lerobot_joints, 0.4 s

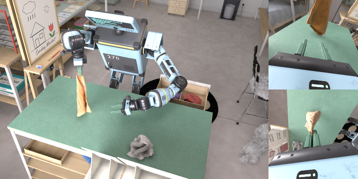R joints 144 6 -88 48 -74 110 -70, 592 -78 1163, 0 0 -100, -91 -42 0, 3. L joints 85 48 -63 93 126 -43 -65, 578 115 921, 21 -92 -33, -97 -22 -1, 42. Torso joints 386. Base. Camera 1663 538 2019, -75 -20 -63, -28 96 4
{"right_j1.pos": 143.6, "right_j2.pos": 6.4, "right_j3.pos": -88.2, "right_j4.pos": 48.2, "right_j5.pos": -73.7, "right_j6.pos": 109.9, "right_j7.pos": -69.7, "right_grip.pos": 3, "left_j1.pos": 84.8, "left_j2.pos": 47.6, "left_j3.pos": -63.0, "left_j4.pos": 92.7, "left_j5.pos": 126.4, "left_j6.pos": -42.5, "left_j7.pos": -64.8, "left_grip.pos": 39, "t1.pos": 385.8, "forward.pos": 0.0, "left.pos": 0.0, "turn_left.pos": 0.0}

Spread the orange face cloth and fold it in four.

{"right_j1.pos": 142.2, "right_j2.pos": 7.4, "right_j3.pos": -87.5, "right_j4.pos": 50.6, "right_j5.pos": -74.7, "right_j6.pos": 109.1, "right_j7.pos": -80.6, "right_grip.pos": 0, "left_j1.pos": 84.8, "left_j2.pos": 47.6, "left_j3.pos": -63.0, "left_j4.pos": 92.7, "left_j5.pos": 126.4, "left_j6.pos": -42.5, "left_j7.pos": -64.8, "left_grip.pos": 39, "t1.pos": 385.8, "forward.pos": 0.0, "left.pos": 0.0, "turn_left.pos": 0.0}
